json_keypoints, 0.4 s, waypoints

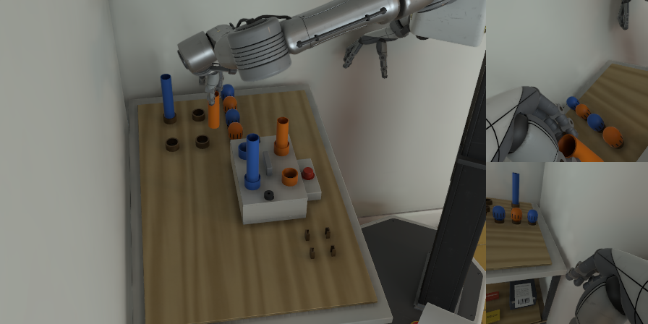R 275 -204 900, 5 33 -94, 99 -11 1, 104, tips 9 -10 133, 25 112 135, 7 113 135, -11 113 131. L 584 235 1014, 1 0 -100, -26 96 0, 21, tips 15 -30 134, 27 -68 135, 7 -68 135, -11 -44 64. Base. Camera -49 1509 2079, 29 -68 -68, -92 -39 -1
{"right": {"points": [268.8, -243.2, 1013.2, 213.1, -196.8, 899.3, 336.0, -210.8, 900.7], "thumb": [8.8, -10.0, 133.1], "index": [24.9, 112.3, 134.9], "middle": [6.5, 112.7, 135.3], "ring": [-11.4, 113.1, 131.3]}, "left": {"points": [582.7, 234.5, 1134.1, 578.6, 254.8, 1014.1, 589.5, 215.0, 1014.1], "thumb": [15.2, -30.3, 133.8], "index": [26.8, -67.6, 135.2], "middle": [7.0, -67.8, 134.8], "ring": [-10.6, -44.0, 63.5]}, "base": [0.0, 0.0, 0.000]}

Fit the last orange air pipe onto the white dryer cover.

{"right": {"points": [268.8, -243.3, 1013.2, 213.0, -196.9, 899.4, 335.9, -210.9, 900.6], "thumb": [8.8, -9.9, 133.1], "index": [24.9, 112.2, 134.9], "middle": [6.5, 112.7, 135.4], "ring": [-11.4, 113.0, 131.4]}, "left": {"points": [493.7, 269.7, 1153.9, 492.8, 282.5, 1033.9, 493.9, 255.8, 1034.0], "thumb": [18.2, -64.1, 120.9], "index": [22.8, -49.1, 128.4], "middle": [6.2, -51.8, 127.8], "ring": [-10.6, -45.5, 60.6]}, "base": [-0.1, 0.1, 0.000]}
